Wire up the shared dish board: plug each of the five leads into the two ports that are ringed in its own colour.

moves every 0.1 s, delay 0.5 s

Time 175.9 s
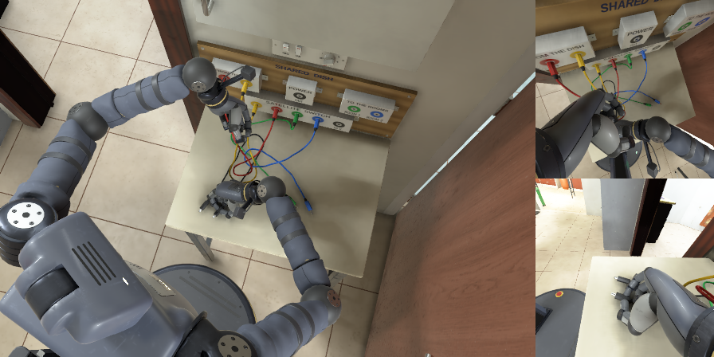C572 R460838343470589465424500565000t518537606i519558608m506544564r490541557l478541552e525787274 L480780372529560425477428434010t517471607i518435608m506456574r490460567l479461560e386766378

R520487504494518502500 L490507492500498498500
R521488504494518502500e513492487 L489507491499498498500
R522490504494518502500 L488507490499498498500
R522491504494518503500 L489508490500498498500
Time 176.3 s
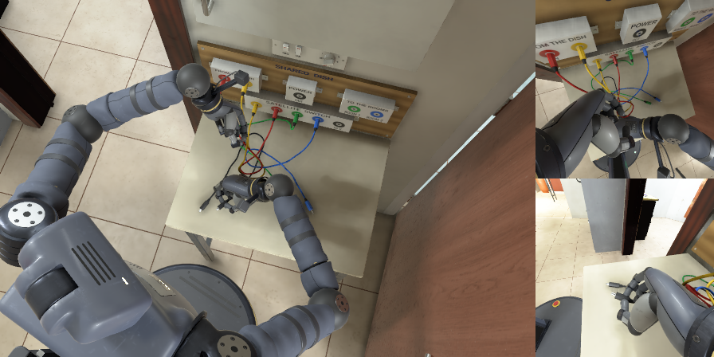C572 R465829346460585466438503579000t518538606i519558608m506545563r490543556l478542551e530785270 L478782370531559426477429434010t517471607i518435608m506456574r490460567l479461560e383768377

R523492503493518503500 L489508491500498498500
R523491503494518503500 L488509492499498498500
R522491504494518502500 L487511492499498498500
R522492504494518502500 L486512492500497498500
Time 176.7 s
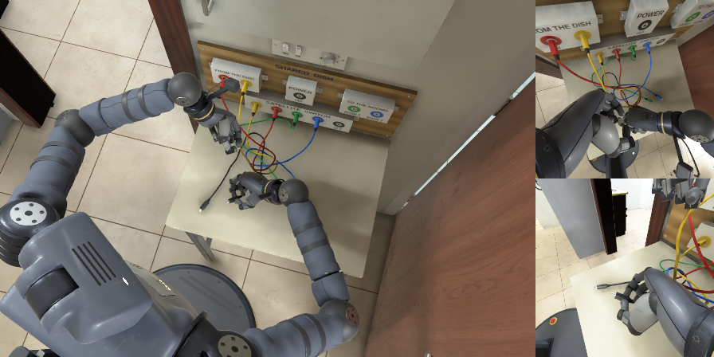C572 R474824348449581470461509592000t518538606i519558608m506545563r490543556l478542551e535782264 L474785366535558426478429434010t517471607i518435608m506456574r490460567l479461560e376772375

R522492505494518502500 L487511492500497498500
R523494505494518503500 L487511493499498498500
R523493506494518503500 L487512493499498498500
R522494506493518502500 L487513495500498498500
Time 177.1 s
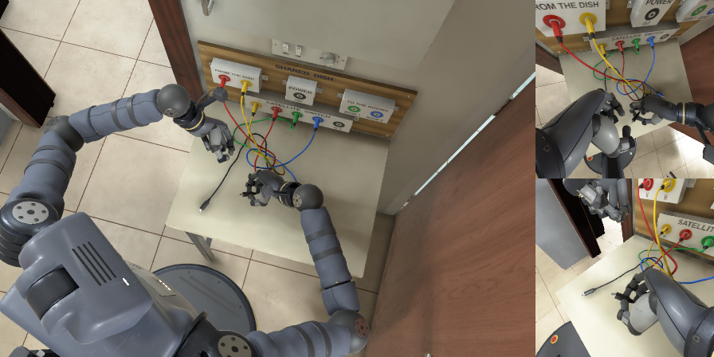C572 R483820349438576478487517598000t518538606i519558608m506545563r490543556l478542551e538780258 L469789362539556427477429433010t517471607i518435608m506456574r490460567l479461560e368775372

R521493507494518502500 L488514497500497498500
R521494508494518502500 L488514498499497498500
R521494508494518502500 L488514498499498498500e479498492
R521495509494518502500 L488514498500498498500
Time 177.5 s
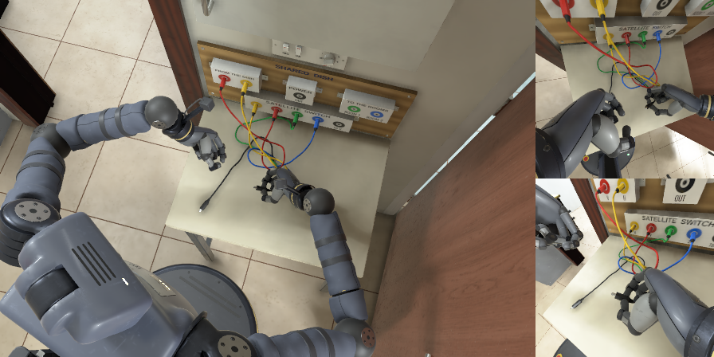C572 R494816352430571491515527595000t518538606i519558608m506545563r490543556l478542551e541778255 L463794359544554429478429433010t517471607i518435608m506456574r490460567l479461560e359778369

R521495509494518503500 L488514498500498498500
R520496510494518503500 L489513500500498498500
R520496510494518502500 L491512501500498498500
R519496511494518502500 L492512501499498498500
